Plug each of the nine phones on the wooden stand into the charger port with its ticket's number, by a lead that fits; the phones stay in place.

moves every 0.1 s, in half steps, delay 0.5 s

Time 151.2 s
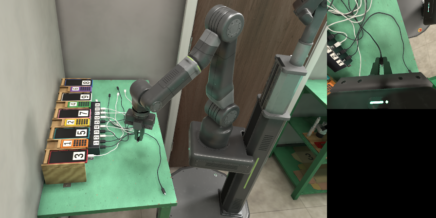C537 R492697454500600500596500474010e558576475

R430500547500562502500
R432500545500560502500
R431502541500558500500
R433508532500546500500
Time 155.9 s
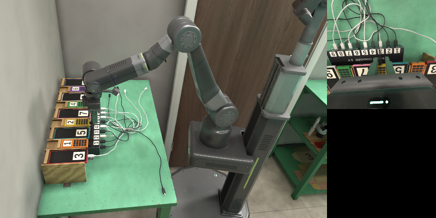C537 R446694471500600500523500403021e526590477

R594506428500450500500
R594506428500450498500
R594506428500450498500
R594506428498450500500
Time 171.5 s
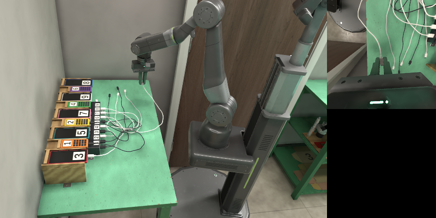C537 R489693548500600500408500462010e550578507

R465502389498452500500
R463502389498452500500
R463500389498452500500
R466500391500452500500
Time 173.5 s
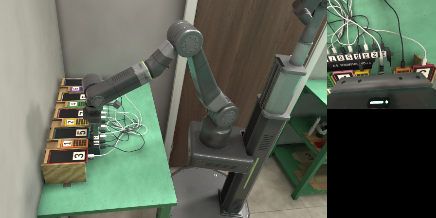C537 R448699457500600500517500401010e526591470

hold
R503498504
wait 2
R502498502
hold
R500498502
R494496501
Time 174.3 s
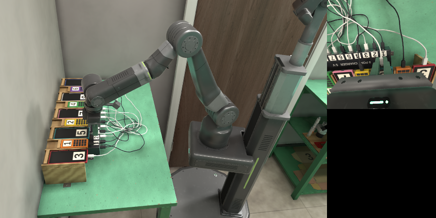C537 R448700457500600500517500401010e526591470

R489496498
R485498497
R483498497498500502500
R482498500499500504500
R484498499499500506500
R481498498
hold
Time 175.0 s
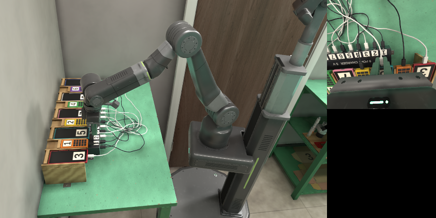C537 R447699457500600500517500401010e525592470

hold
R492498500499500504500
R500498502500500502511
R502498502
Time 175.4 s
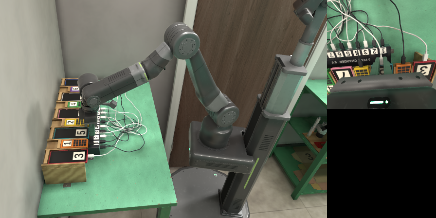C537 R445699457500600500517500402010e523593469

hold
hold
hold
hold
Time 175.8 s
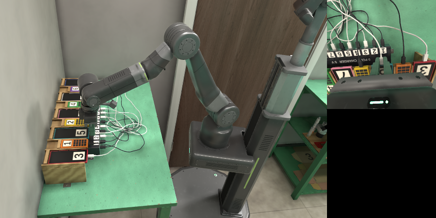C537 R445699457500600500518500402010e523593469

hold
hold
hold
R512478508500502498500
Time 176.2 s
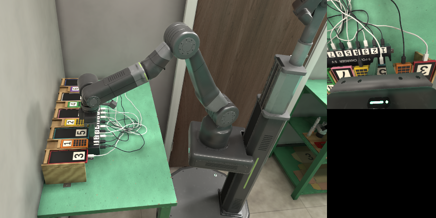C537 R445699457500600500517500402021e524593469

R522462520500508498500
R532468555500520500500
R538486588500532500500
R540494606500538500500
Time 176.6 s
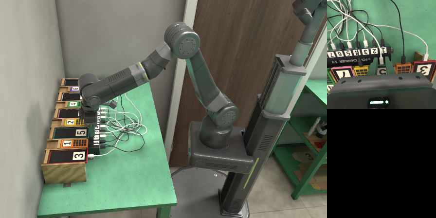C537 R445699457500600500517500402021e524593469

R540496608500540500500
R538498609500540500500
R534500609500540500500
R527502611500540500500
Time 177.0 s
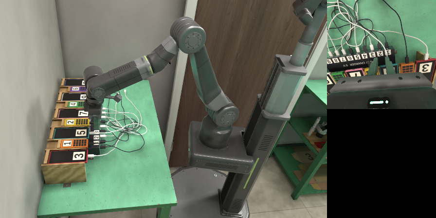C537 R450694465500600500507500400021e529589473

R521504612502540500500
R513506614502540500500
R509506615502540500500
R509508615502540500500
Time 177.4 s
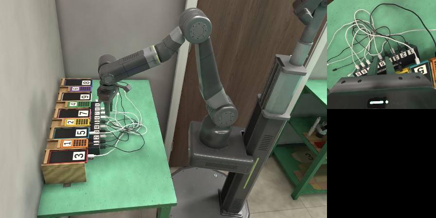C537 R458693489500600499477500403021e535584483

R509508613500540500500
R509508613500540500500
R507506613502540500500
R507508613502538500500
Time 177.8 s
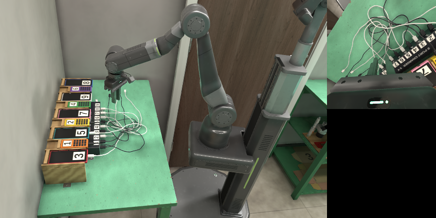C537 R462695513500600499448500414021e536583493

R509510613502538502500
R510522608502542502500
R510538600502544500500
R508562580500542500500
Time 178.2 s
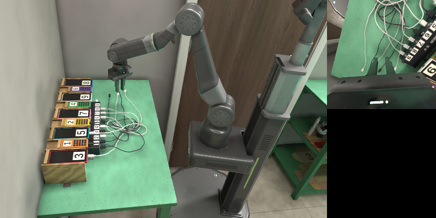C537 R463697538501600499425500434021e532586504

R510578557500536500500
R507568535502526500500
R504548520502516502500
R504524507502508502500
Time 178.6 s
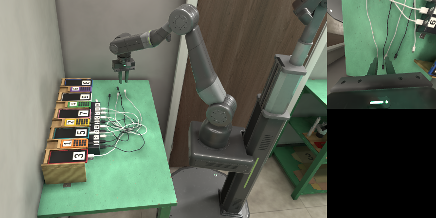C537 R464701563500600500408500460021e528590516

hold
hold
hold
hold
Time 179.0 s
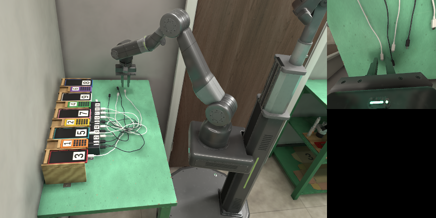C537 R466716574501600500401501483021e521599526

hold
hold
R501498496
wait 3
R500510498
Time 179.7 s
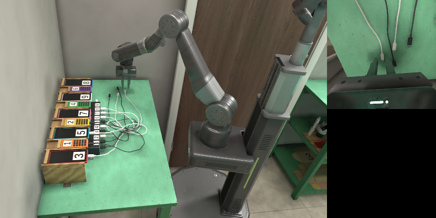C537 R466718575500600500401500485021e520600527

R497522496
R499526496498498500500
R501522496
R502512498
hold
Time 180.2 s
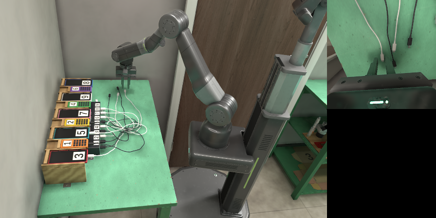C537 R466718575500600500401500485021e520600527

hold
R502498500502500500479
hold
hold
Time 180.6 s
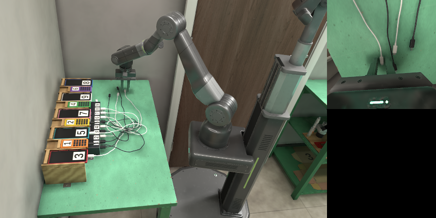C537 R465723574500600499401500485021e517603528

hold
hold
hold
hold
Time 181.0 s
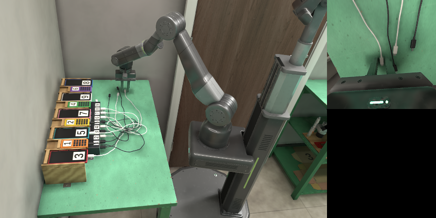C537 R465724574500600500401500484021e517603528

hold
R501474496500496500500
R502444491500490500500
R504412481500474500500
R506396468500458500500
R504396448500446500500
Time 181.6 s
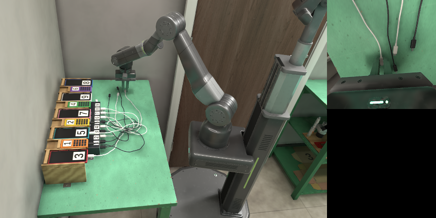C537 R465724574500600500401500484010e517603528

R500408431500440500500
R494438409500440500500
R488468390498442500500
R484488381498444498500
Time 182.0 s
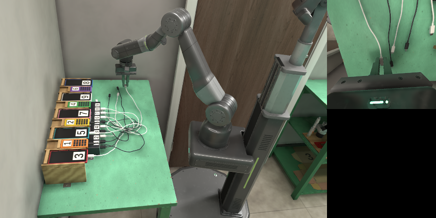C537 R466710572500600500404500471010e522598525

R484496381500446500500
R484500381500448500500
R482500381498448500500
R482500381498448500500
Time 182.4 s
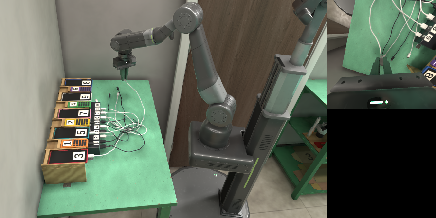C537 R465693555500600500426500432010e532588513

R484500381498448500500
R484500381500448500500
R483500385500450500500
R477506405498460500500
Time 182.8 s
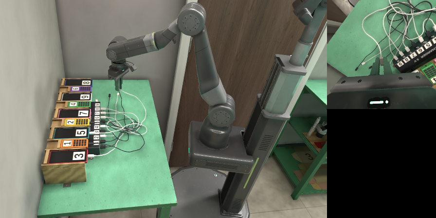C537 R461693529500600500460501408010e534584502

R467512429498470500500
R455520458498484500500
R449524480
R458518492
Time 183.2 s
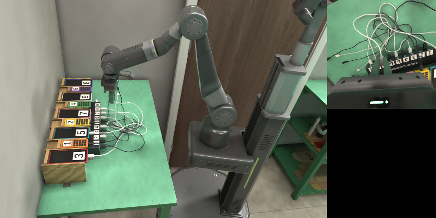C537 R457693503500600501498501400010e534584491

R471508498
R487502498500500502500
hold
hold
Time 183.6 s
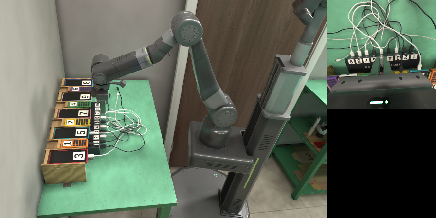C537 R449697489501600500517500401010e528588484

R502498502
hold
hold
hold
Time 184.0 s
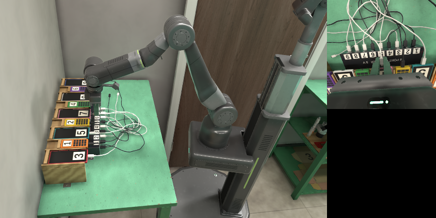C537 R443699488500600500517500401010e522592484

hold
hold
R502498502
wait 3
R494500499
R485500499
R483500497500500502500
R483498497499500504500
R483498497499500504500
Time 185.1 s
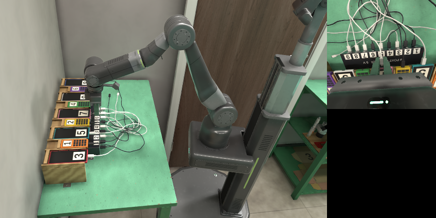C537 R443699489500600500517500401010e522592484

R483498497
R481498498
hold
R481498498500502508500
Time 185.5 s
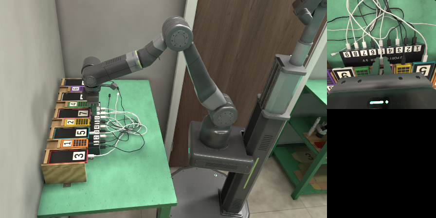C537 R440699488499600500517500401010e520593483

hold
hold
R492498500499500504500
R500498502500500502511
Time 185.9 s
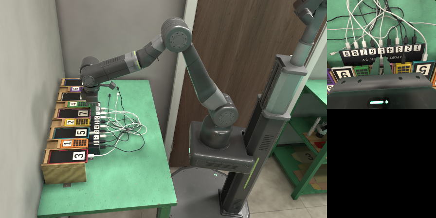C537 R440699488501600500517500402010e519594483

R502498502
hold
hold
hold
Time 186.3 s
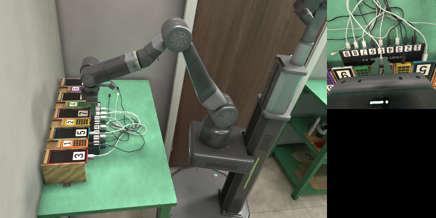C537 R440699488501600500517500401010e519594483

hold
hold
R511478506500504500500
R524462518500510500500
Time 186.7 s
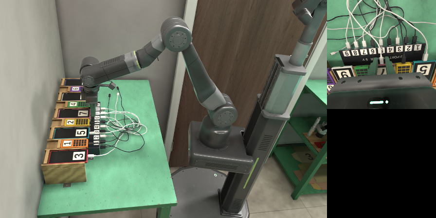C537 R439699488500600500517500401021e519593483

R543468548500528500500
R555488581500550500500
R556498597498560500500
R553502601500560500500
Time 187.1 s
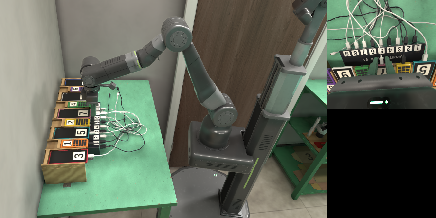C537 R440698488500600500517500401021e520593483

R542504604500560500500
R526508607500562500500
R511510612500562500500
R503512614502560500500
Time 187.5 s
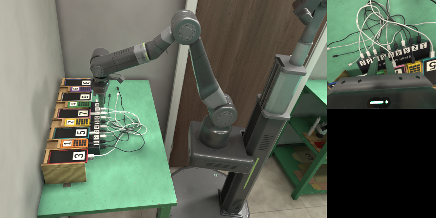C537 R449693501500600500490500401021e527588488

R498512613502560500500
R498516611500560500500
R499528604500560500500
R501542594502560500500
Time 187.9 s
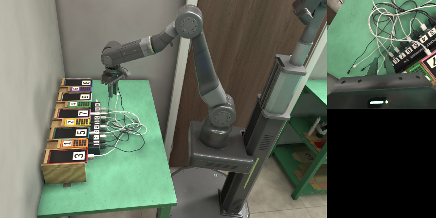C537 R456695524500600499446499416021e531586498

R505564575502560500500
R509578555500556500500
R509570535500540500500
R506548519502524500500
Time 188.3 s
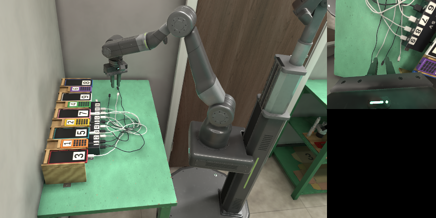C537 R456698549500600499414499449021e526590509

R503522505502512502500
R502506500
R502498498
hold
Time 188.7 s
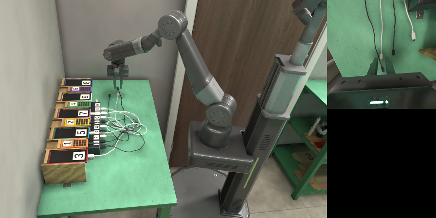C537 R457713564500600499401500489021e518599520

hold
hold
hold
R499498496
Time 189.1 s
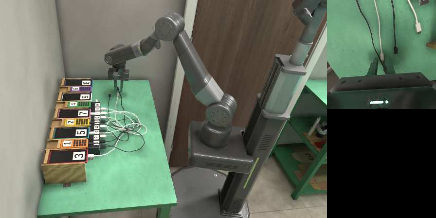C537 R457718566500600500400500497021e516602522

hold
R502498498
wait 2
R502510498500498500500
R502520498
R500526498500498498500
R502522498
R502514498
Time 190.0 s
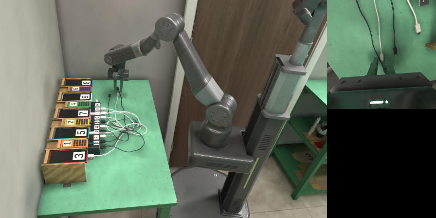C537 R457718566500600500400500497021e516602522

hold
hold
R502498500500500502479
hold
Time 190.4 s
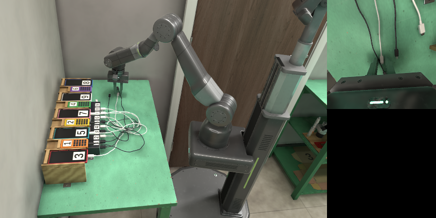C537 R457722565501600500400501496021e514603523

hold
hold
hold
hold
